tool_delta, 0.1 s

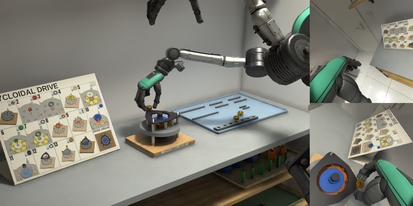R -21 640 1756, 0 100 1, -91 0 -41, 29, tips 15 25 124, 24 69 126, 6 69 125, -10 42 60, -22 41 55. L 52 206 1199, 0 100 -1, 100 0 3, 96, tips 15 12 123, 21 -106 124, 4 -106 125, -13 -107 122, -28 -104 102. Base. Camera 1572, 0 34 94, 100 0 0

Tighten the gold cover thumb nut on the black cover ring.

R499501500499501451499t500500500i499500500m500500500r500500503l500500502 L500500500 B500500500
